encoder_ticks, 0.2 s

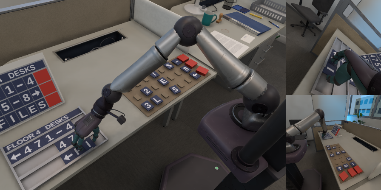R joints -34 64 33 80 26 17 -83, 321 564 24, -3 11 -99, -22 97 12, 49, tips 15 14 124, 24 78 125, 7 78 125, -10 42 59, -22 40 53. Torso joints 629. Base. Camera -141 657 794, 56 -41 -72, -49 -86 10
1660,2771,2421,2961,2349,2245,1101,49,15,14,124,24,78,125,7,78,125,-10,42,59,-22,40,53,629,0,0,2048

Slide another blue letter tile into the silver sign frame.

1614,2788,2406,2911,2349,2250,1128,48,15,15,124,24,78,125,7,78,125,-10,43,59,-22,41,55,629,0,0,2048
